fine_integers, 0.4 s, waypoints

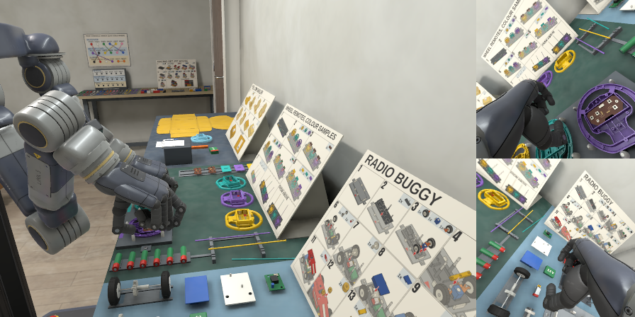R 422 -412 164, 0 0 -100, 100 0 0, 30, tips 16 15 108, 16 77 109, 6 44 74, -10 40 66, -22 39 60. L 409 -65 58, 15 13 -98, -99 3 -14, 18, tips 17 -23 107, 17 -70 108, 6 -44 73, -10 -41 63, -22 -40 56. Base. Camera 492 -911 473, 15 93 -34, 99 -17 -2
42169,-41170,16447,22230,22187,45,3004,1637,1547,10823,1603,7735,10880,607,4368,7430,-962,4013,6601,-2157,3882,5972,40929,-6506,5800,-20562,21059,-150,1840,1692,-2336,10680,1730,-6986,10825,629,-4366,7251,-1010,-4051,6316,-2172,-4011,5583,0,0,0

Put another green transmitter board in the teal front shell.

42123,-41206,16420,22310,22080,20,2124,1649,2382,10607,1735,7000,10606,608,4367,7325,-967,4044,6547,-2100,3932,5878,44446,2218,5795,-20938,21305,-222,1885,1686,-2313,10675,1708,-6959,10817,629,-4381,7376,-1001,-4055,6566,-2171,-3997,5786,15,-17,-2
